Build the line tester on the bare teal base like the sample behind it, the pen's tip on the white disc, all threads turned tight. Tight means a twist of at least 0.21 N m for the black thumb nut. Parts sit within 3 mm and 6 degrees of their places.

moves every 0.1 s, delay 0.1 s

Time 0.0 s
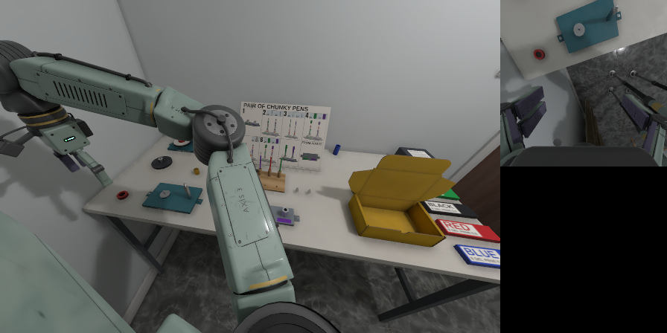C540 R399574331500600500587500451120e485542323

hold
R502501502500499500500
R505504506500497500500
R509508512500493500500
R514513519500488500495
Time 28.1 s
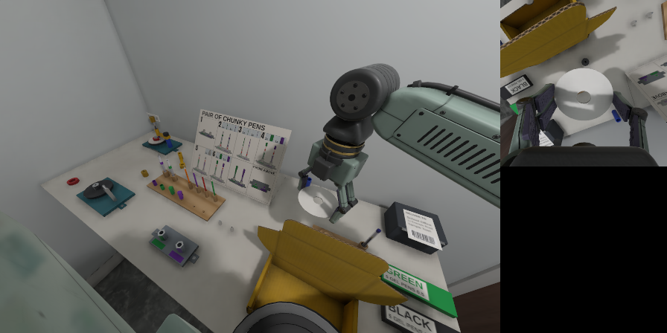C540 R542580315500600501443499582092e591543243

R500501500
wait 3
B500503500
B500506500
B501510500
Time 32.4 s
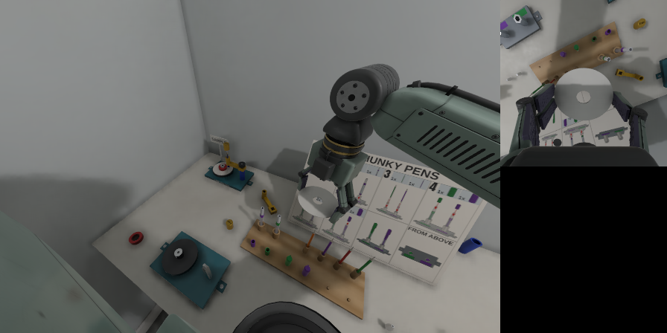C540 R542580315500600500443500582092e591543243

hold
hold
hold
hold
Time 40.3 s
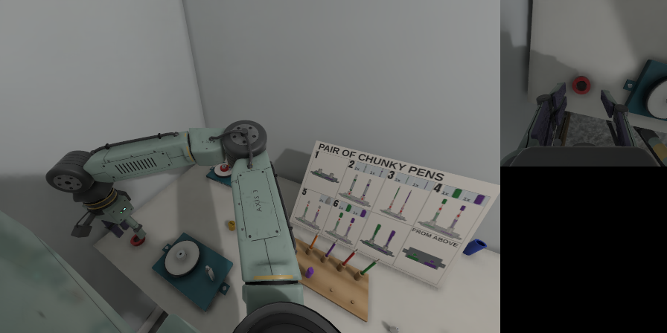C540 R408622318500600500596500474060e498553330

R499510500
R499505499
R500502500
hold
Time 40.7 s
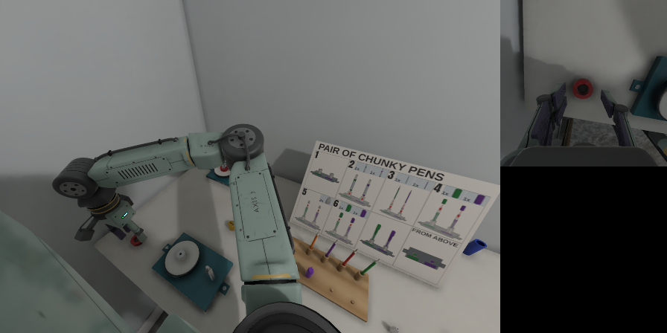C540 R408626318501600500596499471060e497555331

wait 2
R500503500500500501500
R500507501
R500511501e501503501
R499513501e498501500
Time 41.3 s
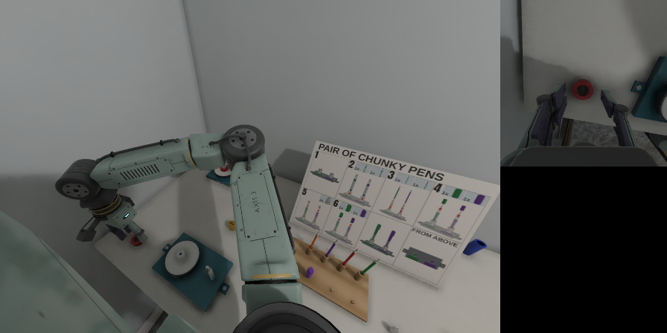C540 R408627318500600500596500471060e497556331

R499511500e498504501
R500508500e500504501
hold
hold
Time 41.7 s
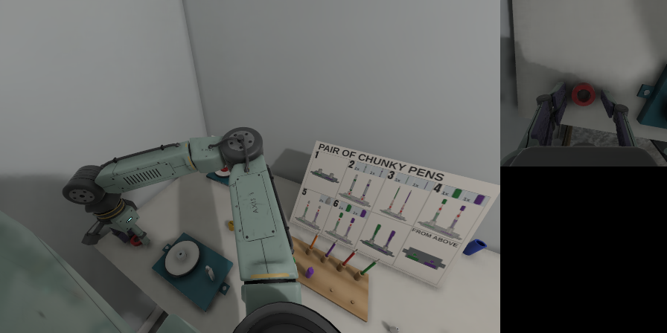C540 R408632318500600500596500471060e497558331

hold
R500500500500500500470
hold
hold
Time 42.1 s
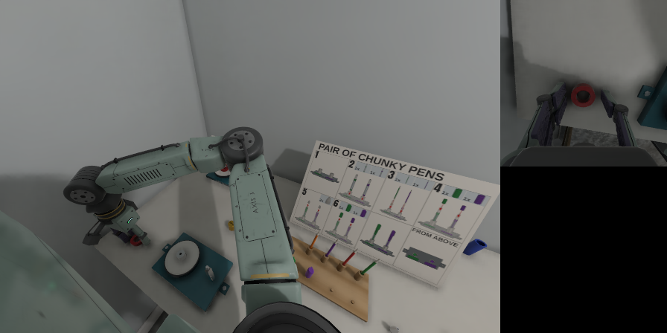C540 R408632318500600500596500471058e497557331

hold
hold
hold
hold
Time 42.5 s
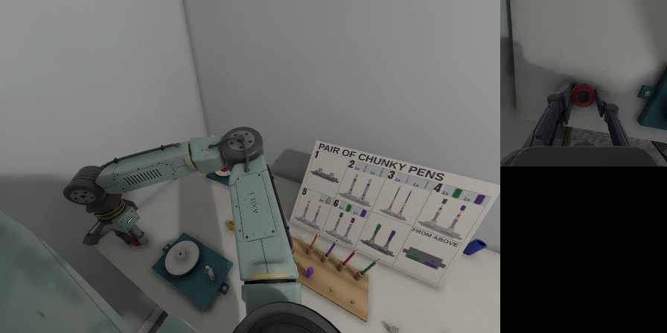C540 R408632318500600500596500471038e497557331

hold
hold
hold
R500495500
R502490499
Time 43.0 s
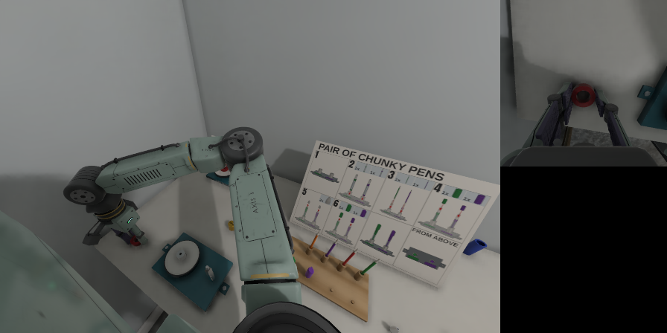C540 R408632318500600500596500471038e497557331

R509483496
R519479492
R530477488500499500500
R539477486e536498501
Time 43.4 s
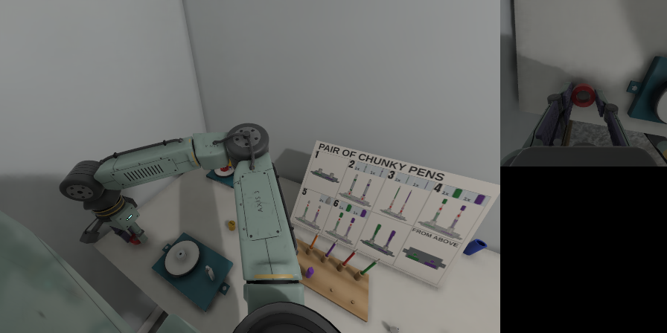C540 R412626317499600500596501471038e501554331

R542482484500499499500e539503501
R543487484500498499500e539499498
R546490483e542495494
R548491483499499499500e545495491
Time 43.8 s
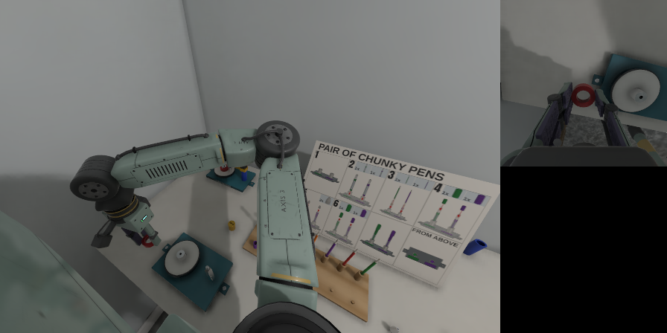C540 R428618310499600501596501473038e517553330

R545494484e542498490
R538497486e536498490
R527501489e525501493
R515504494
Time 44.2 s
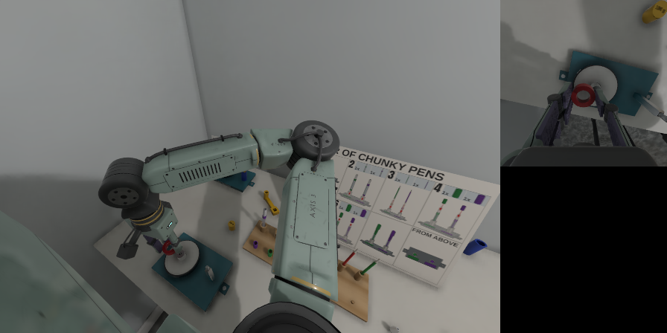C540 R447615304499600501597501474038e535551326

R506505498
R502503500
R500502500
hold
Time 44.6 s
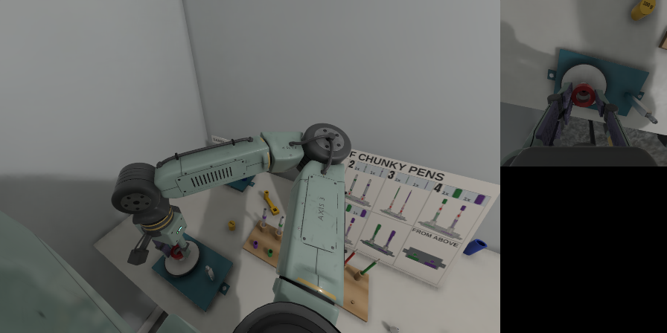C540 R451617302500600500596500474038e538552325

hold
R500500500
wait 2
R501502500
R501504500
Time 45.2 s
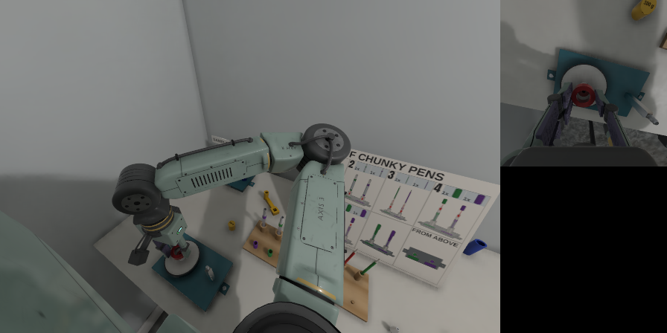C540 R451617302500600500597500474038e538553325

R500506500
R500506500
R500506500
R500507500
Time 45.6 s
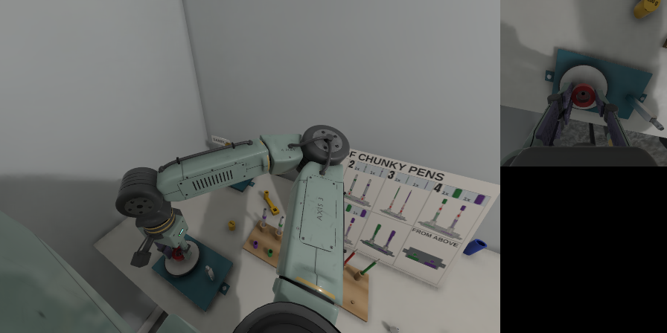C540 R451620302500600500597500474038e538554326

R500508500
R500508499
R500507500
R500506500
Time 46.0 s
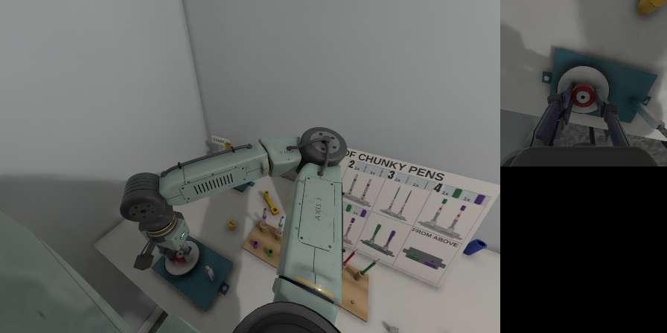C540 R451623302500600500596500474038e538555326

hold
hold
R500501500500500500516
hold
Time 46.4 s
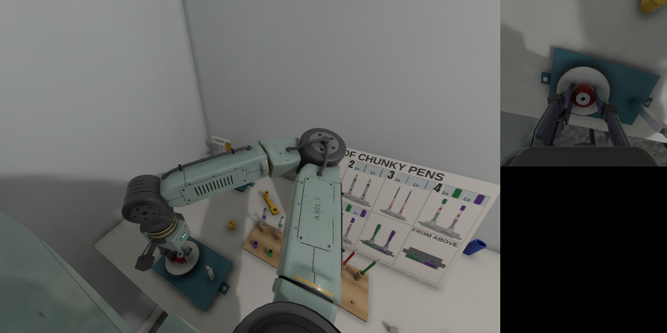C540 R451624302500600500596500474038e538556327

hold
hold
hold
hold
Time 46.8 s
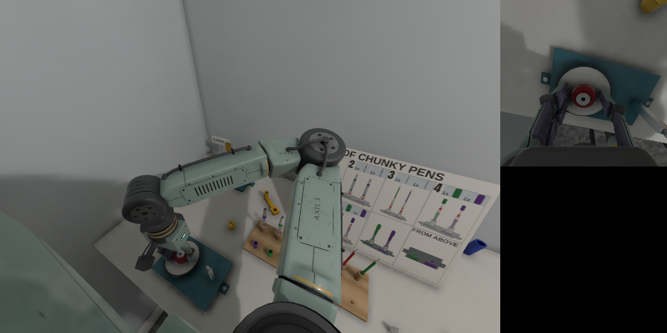C540 R451624302500600500596500474054e538556327

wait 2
R500494500
R501486501
R504478505
R508473511
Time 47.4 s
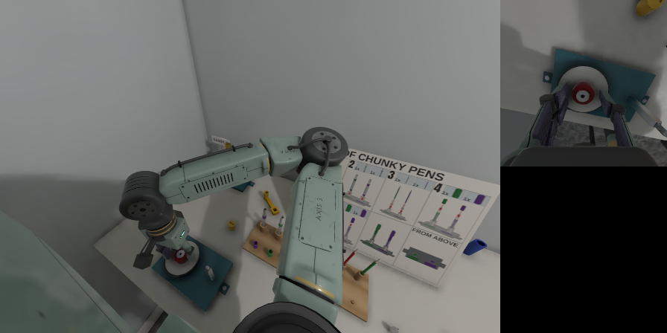C540 R451620302500600500597500474054e538555326

R518474522e527493487
R528476532
R536480538500501500500
R540483538500501500500
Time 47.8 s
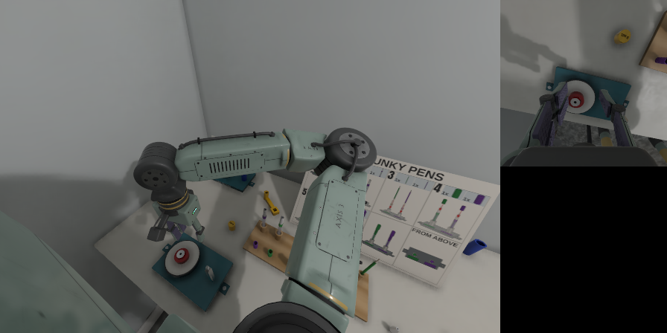C540 R460610313500600500596500474054e548553321

R542487535500501500500
R545488533
R547489529500501499500
R550490527500502499497e531502471
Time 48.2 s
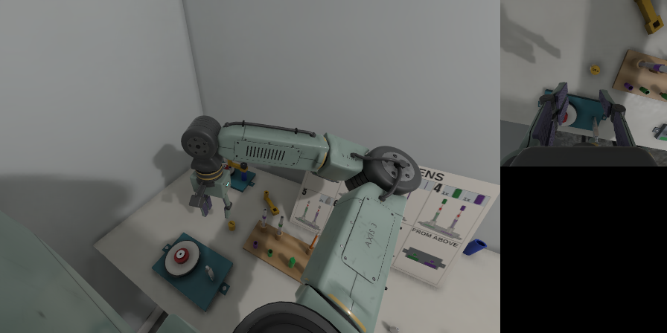C540 R478604327499600500596501472054e565558311

R551491522e532489462
R553492517501501499500e530490460
R555492512501501499500e529497460
R556493506e527493455
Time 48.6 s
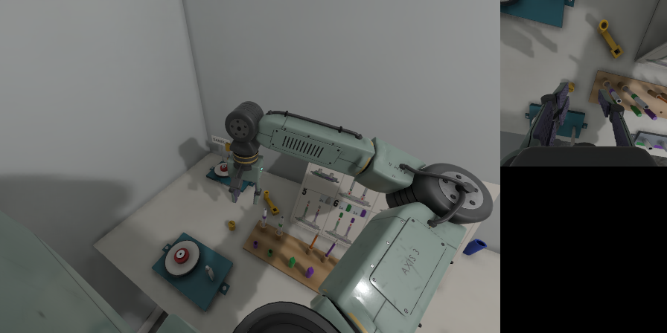C540 R500600335499600500596501470051e578556297

R557493499500502499500e525493452
R556493493501502499500e523501453
R554495489501502499500e520500450
R554496486502502499500e516494444
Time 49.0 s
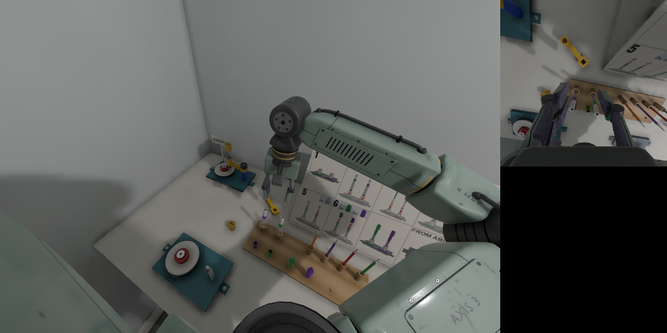C540 R524597334499600501595501468051e589556277

R554496481e513499444
R553496479502501499497e510502444
R551497478502501498500e506502446
R550497476503502498500e499493442
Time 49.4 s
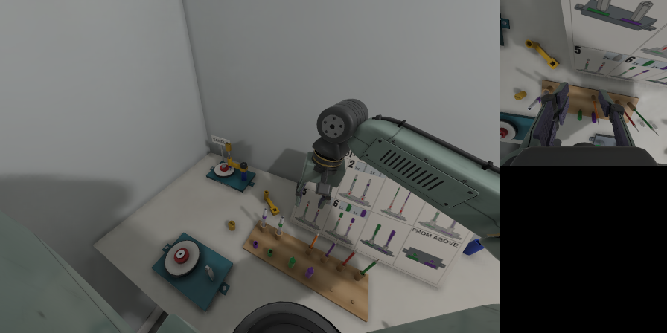C540 R546596326500600504594501467049e595556253

R551497474503502498500e497498442
R550497474503502498500e497509449
R550499474503502498500e493507451
R550499474503502498500e488500450
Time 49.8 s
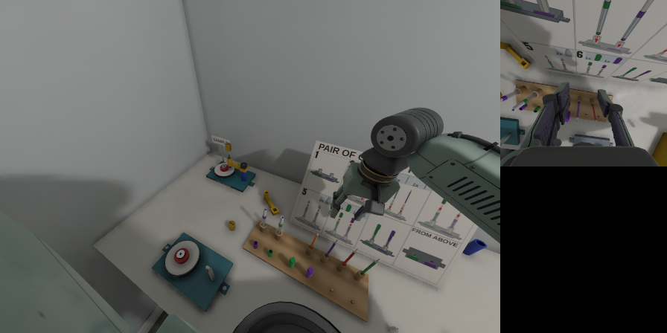C540 R567594315502600509593501464048e594557230

R551498473503501498500e488504455
R549499474503501499500e490512463
R550500474503502499500
R551500474503502498500
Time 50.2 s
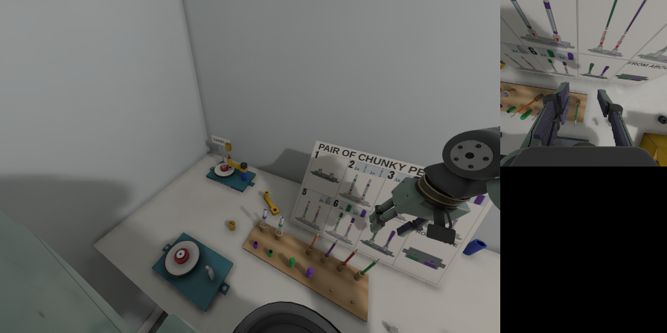C540 R589594304504599513593501462048e590560211

R552500475e493515478
R552502477502501498500e493511482
R553503480502502498500e495508488
R553503483502502498500e499508496
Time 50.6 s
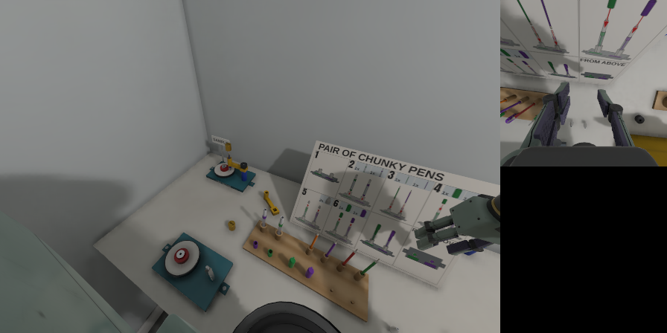C540 R610594293506598517592501461048e586566202

R555503488e503507503
R556505494501501499500e506504510
R557507501e511501521
R556509508500502499500e512500526
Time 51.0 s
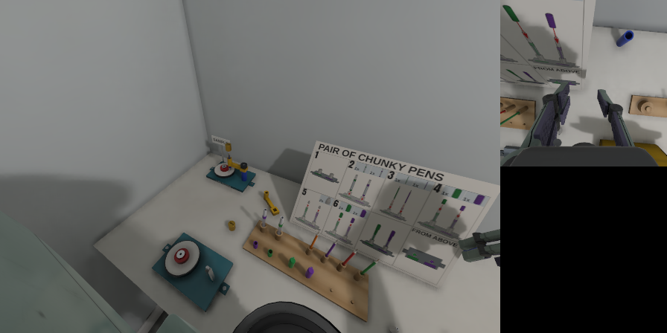C540 R634596288507598519591501459048e587569202

R553511517e514499534
R549512524e515500541
R546516531500501499500e515501548
R541519535e512502550
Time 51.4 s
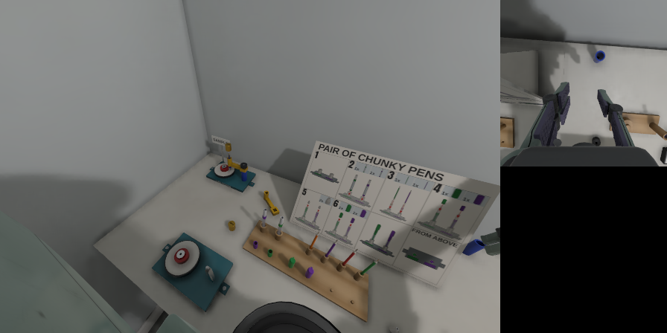C540 R655601295507598519591502458048e593569216

R534523535500501498500
R526524531
R515522522
R506517512
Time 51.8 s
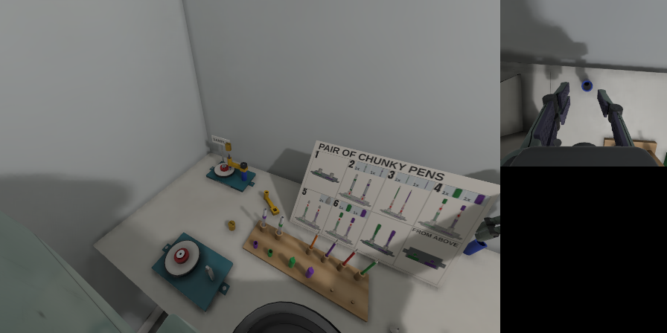C540 R669610307508598518590501457048e598571236

R501510506
R500505503
hold
hold
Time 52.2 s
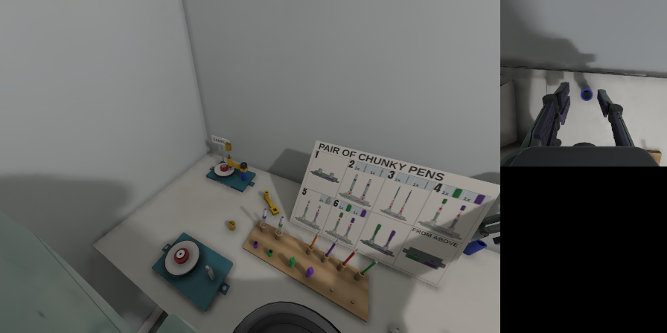C540 R670614309509598519590500457048e598574239

hold
R501502499
R501506498
R502512497
R502516497
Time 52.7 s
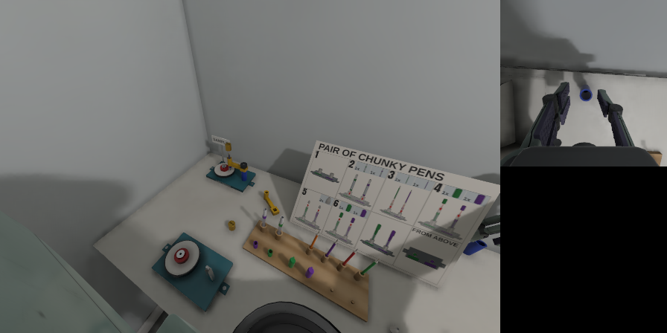C540 R670616308509598519590500457048e598574238

R501518497
R500516499e500505496
R500511500
R500507500
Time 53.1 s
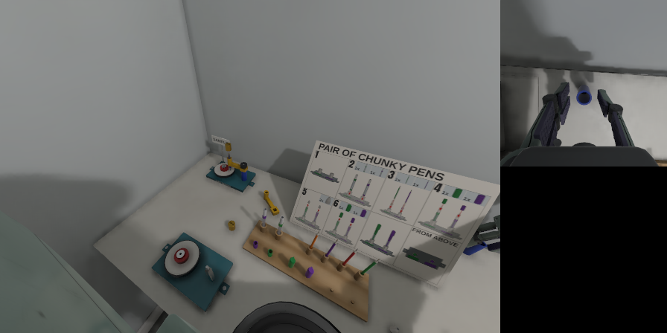C540 R670622307509598519590500457048e598578237

R500504500
hold
hold
R500500500501500500467
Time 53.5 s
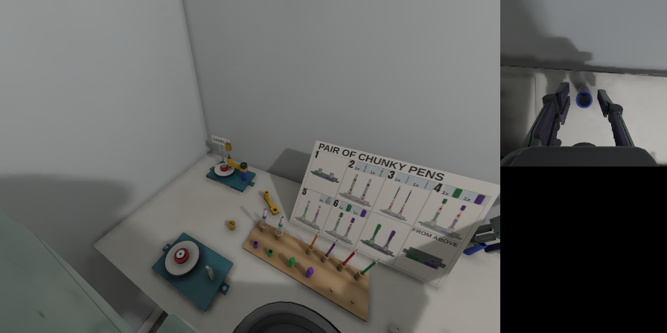C540 R670624307509598519590500457048e598578236

hold
R500500500500500500500
hold
hold
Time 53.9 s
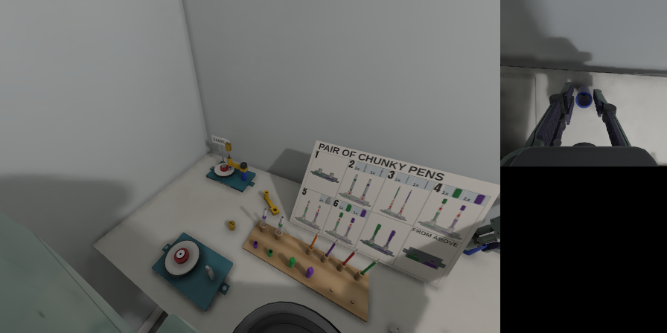C540 R670624307509598519590500457029e598579236

hold
hold
hold
hold
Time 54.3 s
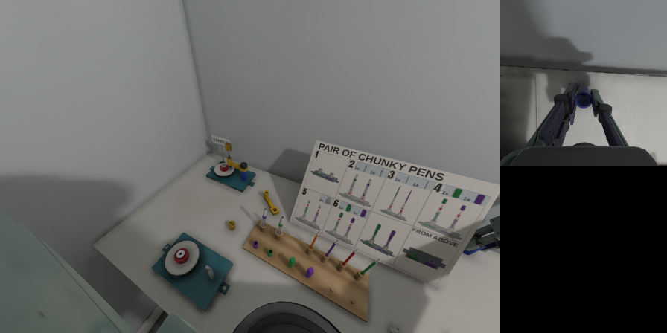C540 R670624307509598519590500457024e598579236

hold
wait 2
R500494500
R500486500
R500473500
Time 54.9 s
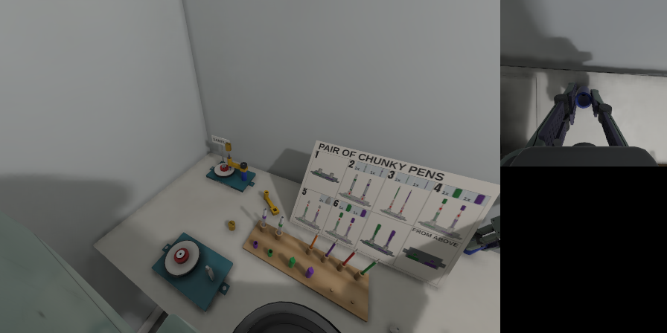C540 R670623307509598519590500457023e598578236

R499465498
R492462491
R484466482e497483478
R473473473e494488461
